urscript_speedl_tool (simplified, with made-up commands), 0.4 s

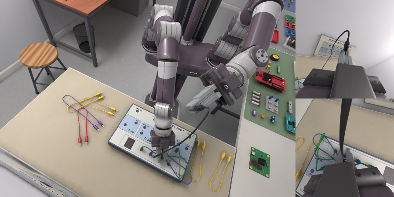R 148 718 178, 8 79 -61, -99 1 -11, 11. L 152 328 201, -77 18 -62, -63 -42 65, 3. Base. Camera 806, 10 83 55, 99 -12 0

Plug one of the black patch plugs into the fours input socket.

right: speedl(in_tool([-0.017, 0.000, 0.018, 0.00, 0.00, 0.00]), a=5)
right: rq_move(255)
left: speedl(in_tool([0.000, 0.000, 0.000, 0.00, 0.00, 0.00]), a=5)
left: rq_move(254)
set_base([0.000, 0.000, 0.000])
